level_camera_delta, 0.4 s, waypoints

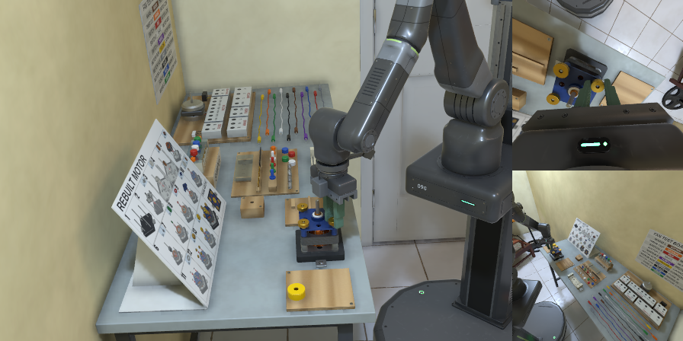R 109 726 1090, 0 100 0, 48 0 -88, 24. Base. Camera 826, -4 47 88, 100 9 0

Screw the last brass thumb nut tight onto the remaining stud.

R500500500500510500486 B500500500
